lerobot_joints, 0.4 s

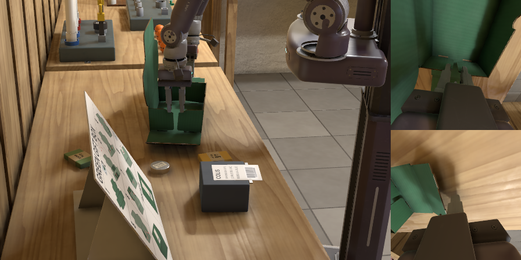R joints 20 67 9 78 20 34 -44, 484 -297 826, -3 21 -98, 11 -97 -22, 0. L joints -11 43 30 83 0 26 -73, 459 114 882, -3 1 -100, -99 -11 2, 26. Torso joints 783. Base. Camera 158 1744 1568, 13 -90 -42, -99 -16 2
{"right_j1.pos": 19.8, "right_j2.pos": 67.0, "right_j3.pos": 9.3, "right_j4.pos": 77.7, "right_j5.pos": 20.2, "right_j6.pos": 33.5, "right_j7.pos": -44.0, "right_grip.pos": 0, "left_j1.pos": -10.5, "left_j2.pos": 42.7, "left_j3.pos": 30.0, "left_j4.pos": 83.1, "left_j5.pos": 0.0, "left_j6.pos": 25.6, "left_j7.pos": -73.4, "left_grip.pos": 28, "t1.pos": 783.4, "forward.pos": 0.0, "left.pos": 0.0, "turn_left.pos": 0.0}

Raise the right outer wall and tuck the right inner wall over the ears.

{"right_j1.pos": 19.5, "right_j2.pos": 63.6, "right_j3.pos": 10.4, "right_j4.pos": 80.0, "right_j5.pos": 31.4, "right_j6.pos": 40.9, "right_j7.pos": -52.4, "right_grip.pos": 16, "left_j1.pos": -10.6, "left_j2.pos": 43.5, "left_j3.pos": 31.5, "left_j4.pos": 83.4, "left_j5.pos": -0.9, "left_j6.pos": 21.3, "left_j7.pos": -72.5, "left_grip.pos": 30, "t1.pos": 782.3, "forward.pos": 0.0, "left.pos": -0.1, "turn_left.pos": 0.0}
